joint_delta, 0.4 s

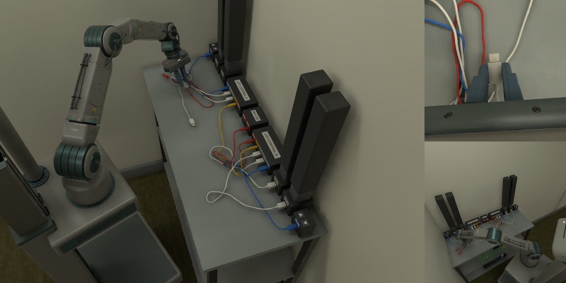R joints -43 52 -20 74 -7 66 116, 602 243 83, 4 -40 -92, -99 -12 1, 17. Torso joints 545. Base. Camera -1 -788 1168, 37 50 -78, 81 -59 0

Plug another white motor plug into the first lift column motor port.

R563513560478413355211483 B500500500
